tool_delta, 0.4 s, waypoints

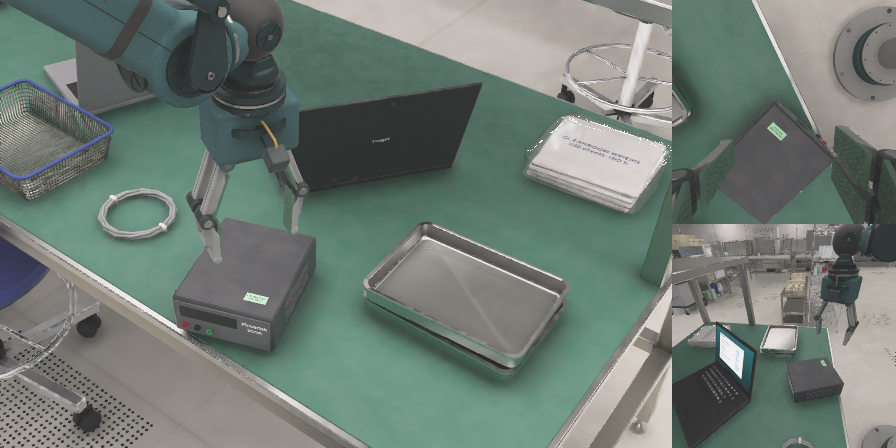R -96 777 933, -2 100 1, -90 -2 -43, 102. Camera 1004, 1 63 77, 100 -2 0

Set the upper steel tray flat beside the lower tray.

R543413518502502477440
